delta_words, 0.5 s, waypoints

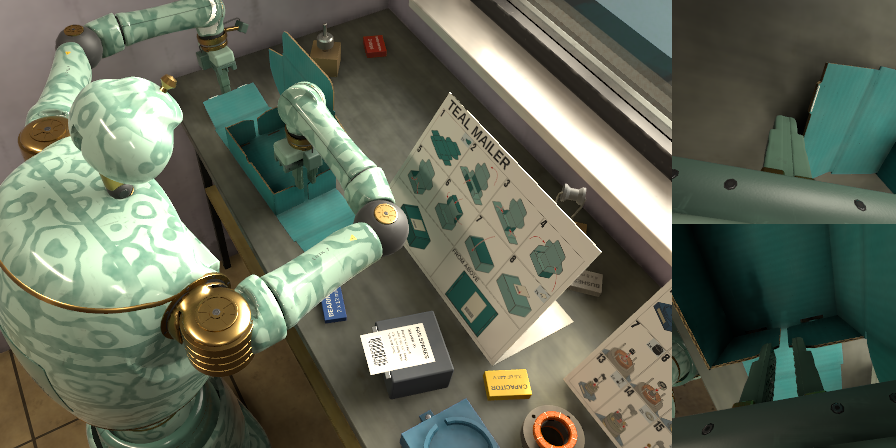R -62 1039 904, -1 100 1, 85 0 52, 19. L -269 1094 1243, 11 98 -17, 50 -20 -84, 0. Base. Camera 1116, 0 80 60, 100 0 0

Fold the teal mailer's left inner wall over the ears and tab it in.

R right 2 down 13 tipnear 1 open 7 L right 36 up 46 near 42 tipaway 2 tipright 7 B500500501
